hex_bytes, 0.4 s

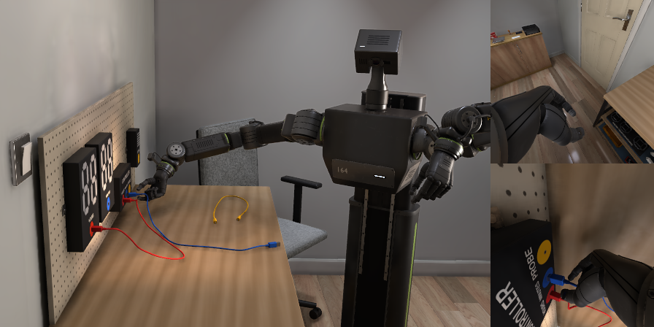R -339 561 1798, -56 4 -83, 5 100 1, 9, tips 13 24 104, 13 55 105, 6 37 62, -8 34 55, -18 33 50. L 398 373 1231, -47 84 29, 12 -26 96, 13, tips 12 -21 104, 13 -57 105, 6 -36 62, -8 -34 55, -18 -32 50. Base. Camera 654, 1 24 97, 100 -3 0

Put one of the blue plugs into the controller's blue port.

8247B580D800800800E45800800800800800800800800800800800800800800800800800800800800800D7B800800800800800800800800800800800800800800800800800800
